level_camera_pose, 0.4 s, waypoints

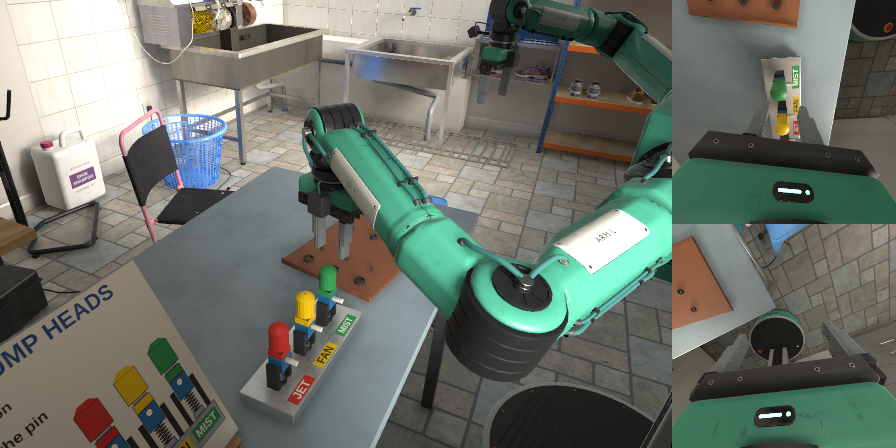R 419 325 1254, 0 100 0, 66 0 75, 110. L 7 445 694, 1 100 2, 77 1 -64, 42. Camera 642, 2 50 86, 100 -3 0
R605581563500600500566500575110 L502611424501600502577501436042

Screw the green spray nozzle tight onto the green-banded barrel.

L504607419501600501600499492080
